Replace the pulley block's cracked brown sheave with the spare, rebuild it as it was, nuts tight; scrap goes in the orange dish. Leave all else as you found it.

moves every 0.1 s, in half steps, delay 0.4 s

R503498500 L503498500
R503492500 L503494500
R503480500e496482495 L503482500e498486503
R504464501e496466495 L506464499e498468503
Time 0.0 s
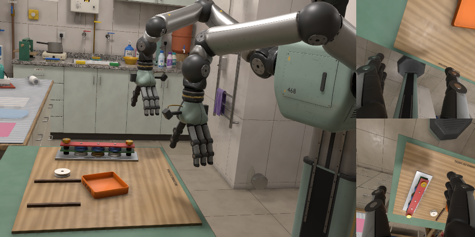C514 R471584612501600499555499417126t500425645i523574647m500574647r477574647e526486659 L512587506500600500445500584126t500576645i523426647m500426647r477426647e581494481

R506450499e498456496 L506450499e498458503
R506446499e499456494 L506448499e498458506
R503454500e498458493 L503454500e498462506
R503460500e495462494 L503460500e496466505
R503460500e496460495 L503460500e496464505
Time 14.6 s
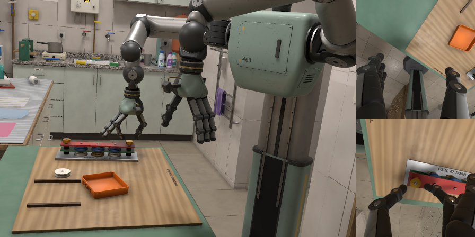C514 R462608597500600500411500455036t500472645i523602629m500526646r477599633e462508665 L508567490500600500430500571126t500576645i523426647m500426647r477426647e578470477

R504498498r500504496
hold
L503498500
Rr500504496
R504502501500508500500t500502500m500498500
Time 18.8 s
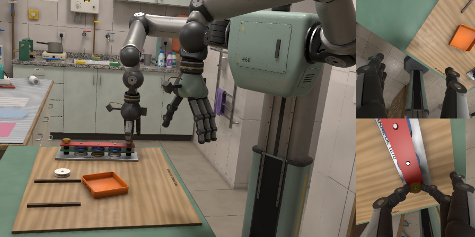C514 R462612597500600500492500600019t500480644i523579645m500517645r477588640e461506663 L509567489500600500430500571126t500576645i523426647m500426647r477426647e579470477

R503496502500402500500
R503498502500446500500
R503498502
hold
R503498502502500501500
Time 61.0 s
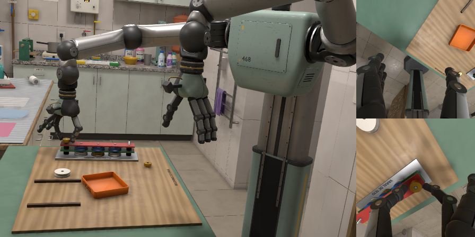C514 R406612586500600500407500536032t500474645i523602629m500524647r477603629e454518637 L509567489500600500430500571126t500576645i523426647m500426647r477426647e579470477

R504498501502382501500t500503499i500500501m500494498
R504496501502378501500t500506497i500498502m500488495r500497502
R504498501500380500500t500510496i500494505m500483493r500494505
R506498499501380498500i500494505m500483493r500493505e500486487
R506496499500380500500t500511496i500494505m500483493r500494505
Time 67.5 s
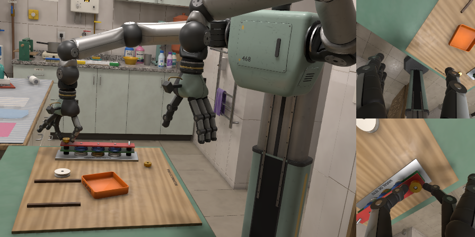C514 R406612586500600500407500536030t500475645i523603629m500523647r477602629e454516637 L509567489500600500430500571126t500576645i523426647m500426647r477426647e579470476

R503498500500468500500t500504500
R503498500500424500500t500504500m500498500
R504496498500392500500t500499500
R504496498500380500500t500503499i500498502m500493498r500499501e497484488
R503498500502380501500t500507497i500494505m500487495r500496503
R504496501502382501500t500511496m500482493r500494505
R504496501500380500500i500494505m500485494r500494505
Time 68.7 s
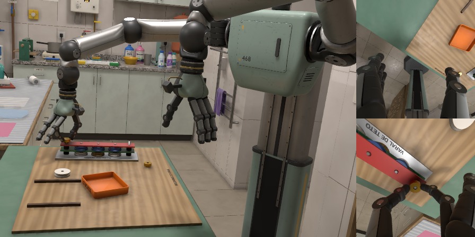C514 R406612585500600500448500415021t500479644i523597633m500518646r477597633e454512636 L509567489500600500430500571126t500576645i523426647m500426647r477426647e579470476

R504496501501382498500i500494504r500494503
R506496499501380498500i500493504r500495503
R504498501500380500500i500497502m500486495r500495503
R504496501500380500500
R504496501502382501500i500499500r500496502
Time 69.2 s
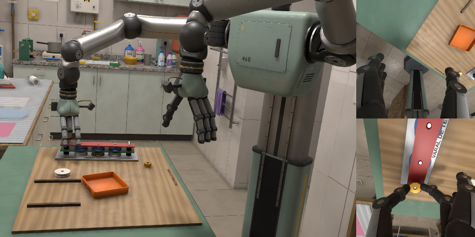C514 R407612586500600500554500416021t500479644i523588640m500517646r477588639e453507635 L509567489500600500430500571126t500576645i523426647m500426647r477426647e579470477

R504498501502384501500i500500499r500496502
R506498499500386500500e500504490
R504496501500386500500i500498501
R504496501500386500500i500495502e500502490
R504496501503386500500e497502490
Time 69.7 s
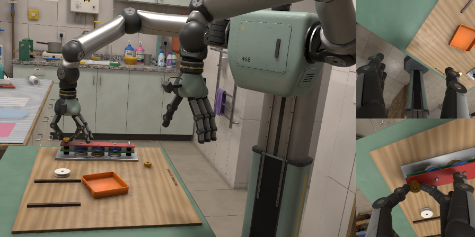C514 R407612586500600500599500512021t500479644i523584643m500517646r477581643e453503634 L509566489500600500430500571126t500576645i523426647m500426647r477426647e579470477

R504498501502388501500
R504498501500386500500e499508494
R504496501501386498500
R504498501503382500500
R504496501502392501500
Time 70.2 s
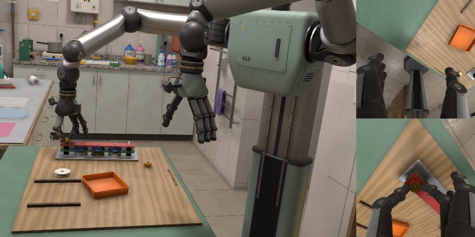C514 R406612586500600500538500593021t500479644i523579644m500517646r477578645e453502633 L509566489500600500430500571126t500576645i523426647m500426647r477426647e579470476

R504496501500436500500
hold
R504498501500496500500
hold
hold
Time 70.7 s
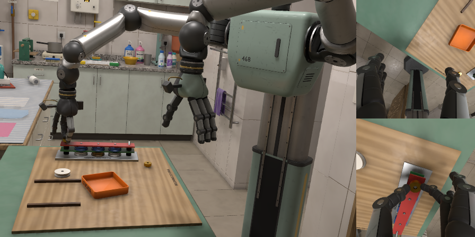C514 R406612586500600500438500579021t500479644i523578645m500518646r477578645e453500632 L509567489500600500430500571126t500576645i523426647m500426647r477426647e579470476

R504498501500502500500t500507498m500490497
R504498501500512500500t500502499m500497499e498514499
R504498501500550500500t500499500m500501500e498532506
R506498502500588500500
R505498504500608500500t500499500
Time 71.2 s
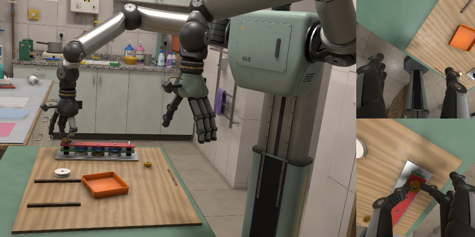C514 R406612586500600500430500572021t500479644i523578645m500518646r477578645e453499632 L509566489500600500430500571126t500576645i523426647m500426647r477426647e579470477

R504496501499612502500t500499500m500500499
R503496500499610502500t500498500m500502500
R503498500500610500500t500498500m500502500
R503498500500610500500
R506498499500612500500
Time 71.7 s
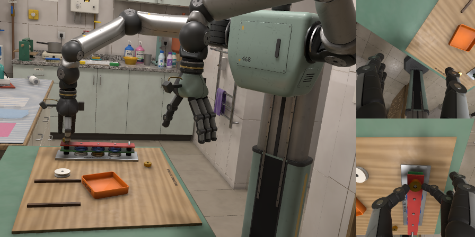C514 R407612586500600500480500598025t500477645i523578645m500520647r477578645e453505635 L509566489500600500430500571126t500576645i523426647m500426647r477426647e579470477

R506498499499612502500
R504496501499610502500i500511494m500502500r500511494e498512496
R503496500500610500500i500514492r500514492
R504496498500612500500i500514492r500514492
R504498498499612502500i500511493r500511493
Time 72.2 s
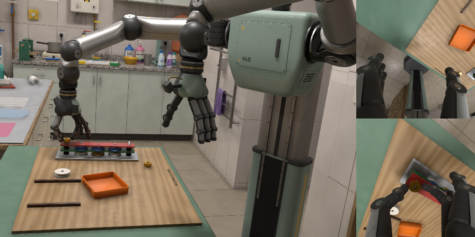C514 R407612586500600500574500567028t500475645i523578645m500521646r477578645e454510636 L509567489500600500430500571126t500576645i523426647m500426647r477426647e579470477

R503498500499612502500i500508494r500509494
R503498500499610502500i500507495r500508494e500510493
R503498500498610499500i500506496r500506495e498498486
R501496498498610499500i500505496r500504497
R502496497499612502500i500503497r500503498e497504488
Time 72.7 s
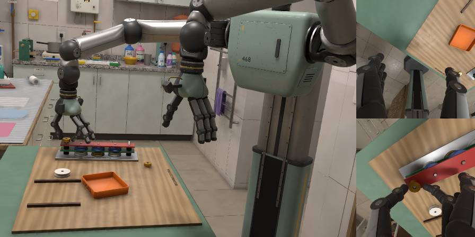C514 R407612586500600500595500469030t500475645i523592637m500523646r477593637e454513637 L509567489500600500430500571126t500576645i523426647m500426647r477426647e579470477

R504498501499612502500
R502496501499612502500e499498492
R503498502500610500500
R503496500497610500500e496498489
R503498502497612500500
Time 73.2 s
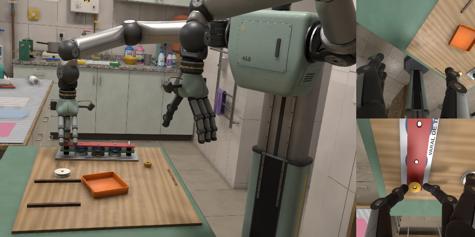C514 R407612585500600500522500403031t500475645i523601631m500523646r477602630e454515637 L509567489500600500430500571126t500576645i523426647m500426647r477426647e579470476

R502496501499610502500e497500490
R503498502500612500500
R503496500500612500500e502504491
R506498502500612500500
R504496501499604502500
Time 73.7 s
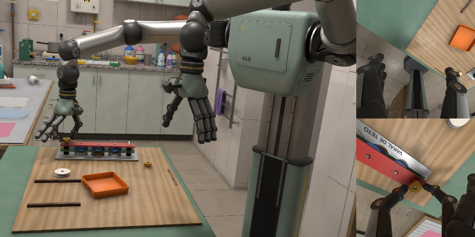C514 R406611585500600500427499432031t500475645i523602629m500523646r477602630e454514637 L509567489500600500430500571126t500576645i523426647m500426647r477426647e579470476

R503498502499566502500
hold
hold
R504496498
R504496498500500500500
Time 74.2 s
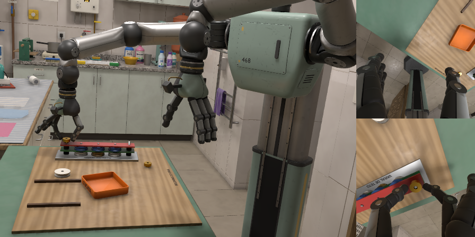C514 R406612586500600500404500527031t500475645i523602629m500523646r477602630e454516637 L509566489500600500430500571126t500576645i523426647m500426647r477426647e579470477

hold
R504498501500498500500t500503500i500501500m500497500
R503498500500494500500t500504500m500496500
R503498500500468500500t500504500m500496500
R504496498500422500500t500504500m500496500
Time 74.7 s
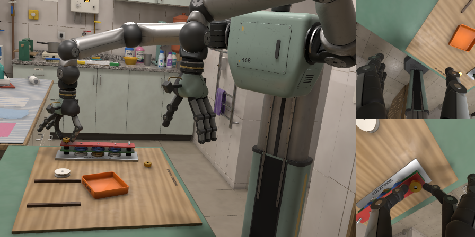C514 R406612586500600500407500537031t500475645i523602629m500523646r477602630e454517637 L509567489500600500430500571126t500576645i523426647m500426647r477426647e579470477

R504496498500392500500t500499500m500496500e497484488
R503496500500384500500t500501500m500498500
R503496500502382501500t500505498i500498502m500491497r500499501
R504498501502380501500t500511497i500494505m500487495r500495504
R503498500501382498500t500512496i500492506m500485494r500492507
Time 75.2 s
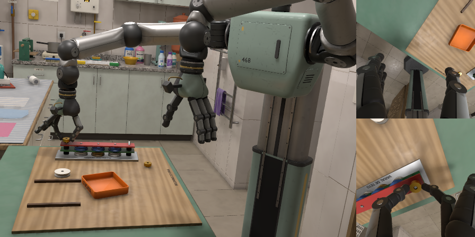C514 R406612585500600500400500508024t500478645i523603629m500520646r477602630e454516637 L509567489500600500430500571126t500576645i523426647m500426647r477426647e579470477

R504498501501382498500t500512496i500493506e498482483
R503498500500380500500i500494505m500486495r500494505
R504498498500380500500i500493505r500493505
R504498498502380501500
R504498498502380501500
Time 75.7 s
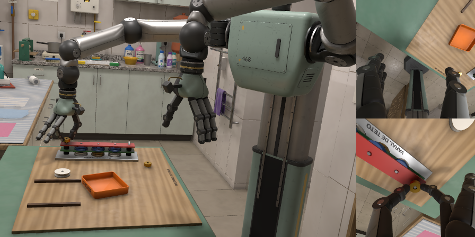C514 R407612585500600500448500415021t500479645i523598633m500517646r477598633e454512636 L509567489500600500430500571126t500576645i523426647m500426647r477426647e579470477

R504498498500380500500i500495503r500497502e500482487
R504498498500380500500i500494503r500497502
R504498498500380500500
R504498498500380500500i500496502
R504498498500382500500i500495502
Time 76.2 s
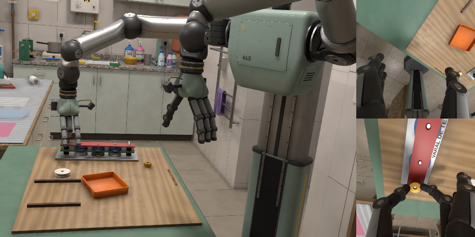C514 R407612586500600501554501416020t500479644i523589640m500517646r477590639e453508635 L509567489500600500430500571126t500576645i523426647m500426647r477426647e579469476

R504498498500384500500
R506498499502386501500e500500490
R506498499502384501500i500497501
R506498499501386498500e499502489
R506498499501384498500
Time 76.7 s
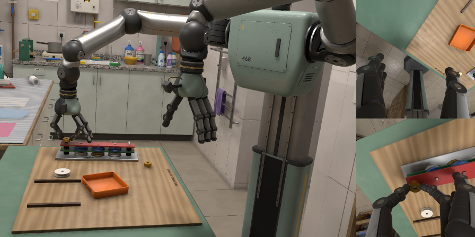C514 R407611586500600500599500512020t500479644i523582643m500517646r477587641e453503634 L509566489500600500430500571126t500576645i523426647m500426647r477426647e579470477

R506498499501384498500e499504489
R506498499502386501500e499510494
R506498499500386500500
R506498499501384498500
R506498499503392500500
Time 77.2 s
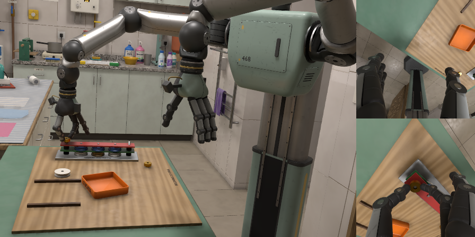C514 R406611586500600500538500593020t500479644i523578645m500517646r477587641e453501633 L509566489500600500430500571126t500576645i523426647m500426647r477426647e579470476

R504498501500436500500
R504498501500478500500
R504498501500496500500
hold
hold
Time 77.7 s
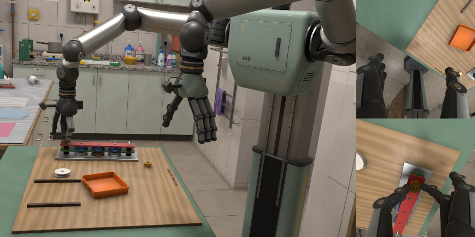C514 R406611585500600500438500579020t500480644i523577645m500518646r477587641e453500632 L509567489500600500430500571126t500576645i523426647m500426647r477426647e579469476

R504498501500502500500t500507498m500489496
R504500501500512500500t500502499m500497499e498516499
R506500502500550500500t500499500m500501500
R506498502500588500500
R504498501499608502500t500499500
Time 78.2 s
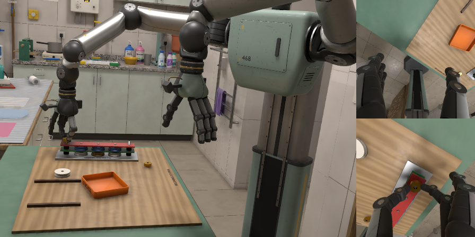C514 R406611585500600500431500572020t500480644i523577645m500518646r477587641e453499631 L509567489500600500430500571126t500576645i523426647m500426647r477426647e579469476

R503498500499612502500t500499500m500500499
R504498501500610500500t500497500i500502499m500502500r500501499
R504498501500612500500
R503498500499612502500t500498500m500502500
R504496498499612502500i500506497r500504497e502510497
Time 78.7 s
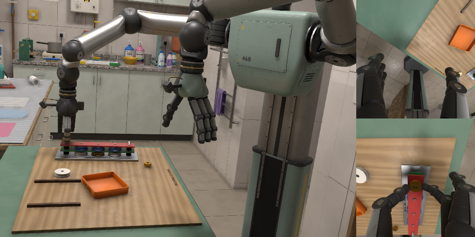C514 R407611586500600500480500598024t500478644i523577645m500521647r477587641e453504634 L509566489500600500430500571126t500576645i523426647m500426647r477426647e579470476

R506496499500612500500i500512494m500501500r500509494
R504496498500610500500i500513493r500511492
R503498500499610502500i500512492r500510493
R503498500499610502500i500511492r500506495
R503498500497612500500i500509493
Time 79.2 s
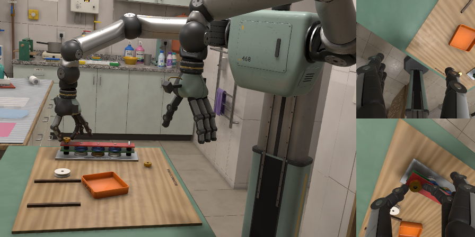C514 R407612586500600500575500566029t500475645i523580644m500522646r477588640e454508636 L509567489500600500430500571126t500576645i523426647m500426647r477426647e579470477

R504498498498612499500i500508494r500503497
R503498500500612500500i500504497r500502498
R504496498500612500500i500503498e502510491
R503496500499612502500r500504497e497502490
R503496500499612502500e499498492
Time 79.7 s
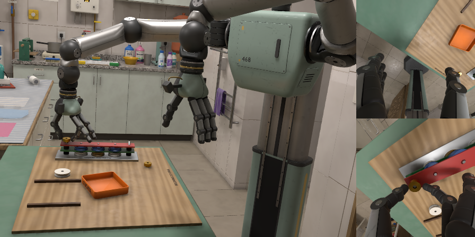C514 R407611585500600500595500469030t500475645i523598633m500523646r477600631e454512637 L509566489500600500430500571126t500576645i523426647m500426647r477426647e579470477

R503498500499612502500r500503498
R504498501498612499500e499504489
R503498502498612499500e499494489
R500496500499612502500
R503498500499612502500e497500490
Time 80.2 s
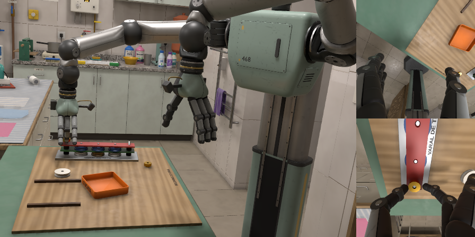C514 R406611585499600500521500402030t500475645i523603629m500523646r477602630e454514637 L509566489500600500430500571126t500576645i523426647m500426647r477426647e579470477

R503498502500604500500
R504496501500564500500
R504498501
hold
R503496500499500502500
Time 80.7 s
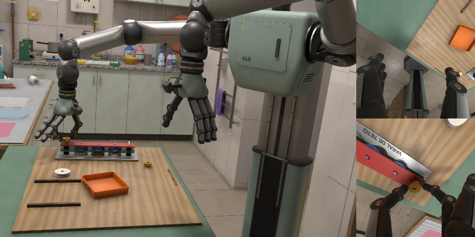C514 R406612585500600500425500433030t500475645i523603629m500523646r477602630e454514636 L509566489500600500430500571126t500576645i523426647m500426647r477426647e579470476

hold
R504498501500500500500
R504498501
Rt500501500m500499500
R504496501500496500500t500504500m500496500
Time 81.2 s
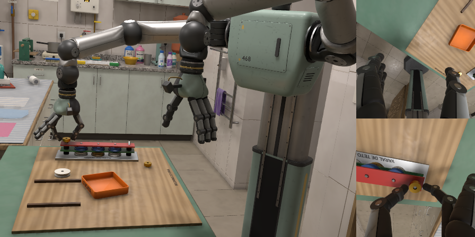C514 R406611585500600500410500457030t500475645i523603629m500523646r477602630e454514637 L509567489500600500430500571126t500576645i523426647m500426647r477426647e579470476

R504496501500486500500
R504498501500450500500t500504500m500496500
R504498501500410500500t500504500m500496500
R504498501502392501500t500501500m500497499
R503498500502390501500t500506498i500498502m500491497r500499501e497486488
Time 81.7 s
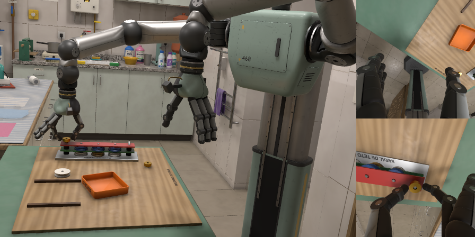C514 R406611585500600500410500456028t500476645i523603629m500522646r477602630e454514637 L509567489500600500430500571126t500576645i523426647m500426647r477426647e579470476

R504496498500388500500t500509496i500494505m500485494r500495504
R503496500500388500500t500510496i500492506r500492506
R503496500500388500500t500511496i500493506m500486495r500493506e497480485
R503496500502390501500i500494505r500494505
R504496498502388501500i500493505r500493504
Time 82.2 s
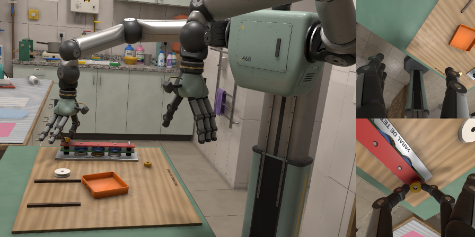C514 R407612585500600500466500406023t500478645i523602629m500519646r477601630e454512636 L509567489500600500430500571126t500576645i523426647m500426647r477426647e579470477

R504496498502388501500i500494504m500486495
R504496498500390500500
R504496498500388500500i500496502r500501499
R504496498500388500500i500495503
R504496498502388501500
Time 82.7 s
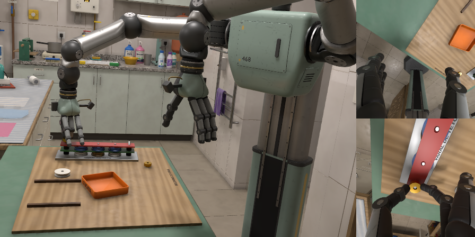C514 R407612586500600500564500423021t500479644i523593637m500517646r477592638e454507635 L509566489500600500430500571126t500576645i523426647m500426647r477426647e579470477

R504496498502388501500i500495503e497500490
R504496498501388498500
R506496499501388498500e498510493
R507496498500390500500
R506496499500388500500e498506496
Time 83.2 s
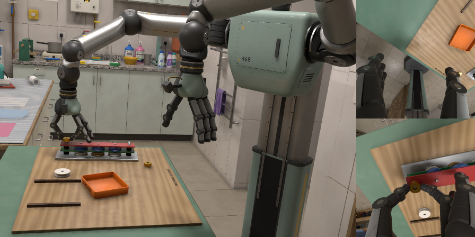C514 R407611586500600500599500517021t500479644i523585642m500517646r477584643e453504635 L509567489500600500430500571126t500576645i523426647m500426647r477426647e579470477

R506496499500388500500
R506496499500388500500e500502490
R506494499502388501500
R506494499502388501500
R506492499501396498500
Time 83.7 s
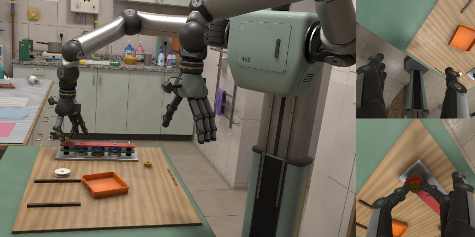C514 R406611586500600500535500594021t500479644i523582644m500518646r477584643e453504635 L509566489500600500430500571126t500576645i523426647m500426647r477426647e579470477

R506492499501436498500
R506494499500478500500
Rt500507498m500487495
R504498501500500500500t500502500i500501499m500493498r500506496
Ri500503498r500508495
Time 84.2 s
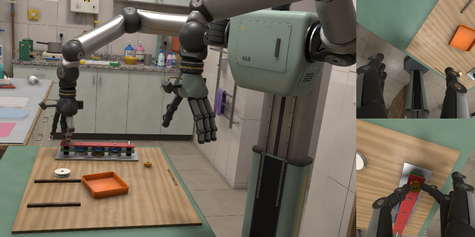C514 R406611586500600500438500579021t500480644i523582644m500518646r477584643e453502633 L509567489500600500430500571126t500576645i523426647m500426647r477426647e579470476

R504502501t500501501i500504497m500494499r500509494
R506496499t500502500i500503498m500493498
R506490499i500501499m500492497
R504480501t500503499i500499500m500490496r500502498
R510472497500504500500t500503499i500497501m500489496r500502499
